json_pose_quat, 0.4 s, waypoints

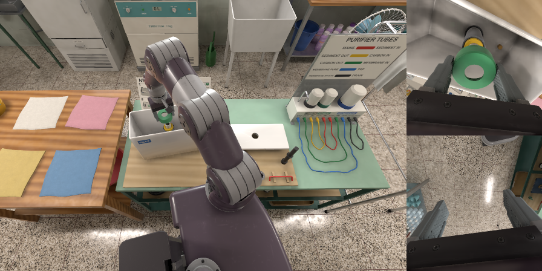R 292 -306 487, 0 0 -100, 0 100 0, 94. L -90 636 294, 0 0 -100, -99 -17 0, 67. Base. Head 76 60. Camera -45 68 1030, 12 49 -86, 97 -24 0
{"right": {"position": [0.292, -0.306, 0.487], "rotation": [0.000, 0.000, -1.000, 0.000], "gripper": 0.094}, "left": {"position": [-0.090, 0.636, 0.294], "rotation": [0.000, 0.764, -0.645, 0.003], "gripper": 0.067}, "base": [0.000, 0.000, 0.000], "head": [1.324, 1.042]}

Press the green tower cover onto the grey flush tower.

{"right": {"position": [0.293, -0.307, 0.486]}, "left": {"position": [-0.089, 0.636, 0.289], "rotation": [0.003, 0.760, -0.650, 0.000], "gripper": 0.057}, "base": [0.000, 0.000, -0.001]}
